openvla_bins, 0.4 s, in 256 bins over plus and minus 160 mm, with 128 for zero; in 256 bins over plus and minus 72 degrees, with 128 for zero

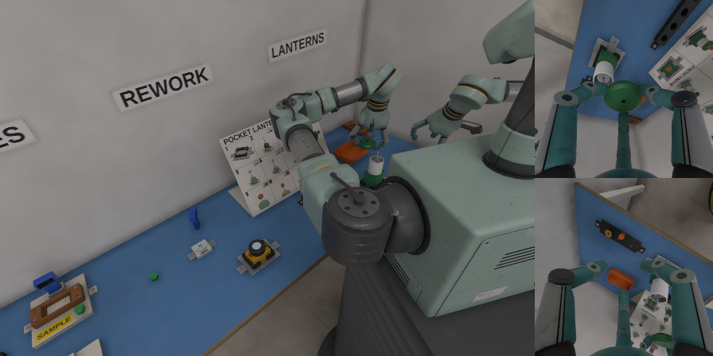R 542 -129 914, 5 40 92, -83 53 -19, 55, tips 0 -36 147, 30 18 147, -31 17 147. L 339 -125 909, 11 59 80, -98 20 -1, 50, tips 0 32 146, 29 -17 146, -28 -16 146. Base. Camera 717, -10 -77 -63

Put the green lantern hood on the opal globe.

128 128 128 128 128 128 99 128 128 128 128 128 128 128 128 128 155 138 145 118 127 130 63 128 128 128 128 128 128 128 128 128 128 128 128
